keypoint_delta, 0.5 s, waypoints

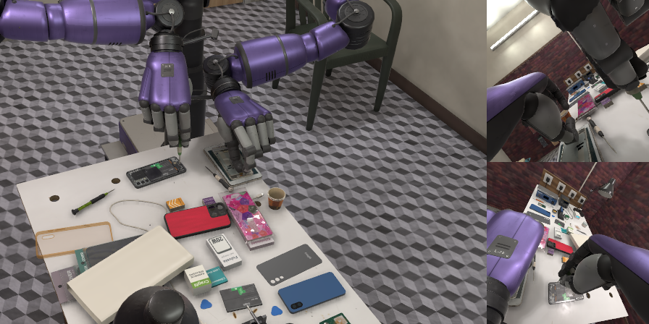R -96 1008 1305, 6 100 -4, 6 -4 -100, 0, tips 28 74 217, 42 90 220, 10 87 218, -18 75 98, -39 73 89. L 94 1067 1246, 25 78 -57, -31 62 72, 12, tips 29 -54 196, 30 -110 198, 11 -76 130, -17 -70 116, -37 -69 104. Camera 1126, 5 64 77, 100 -8 0

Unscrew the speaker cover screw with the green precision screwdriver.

R502506501495501500496501500t500508497i498494498m500497499r499500500l501500500 L500500500501497497498503503t500500500i500500500m500500500r500500500l500500499
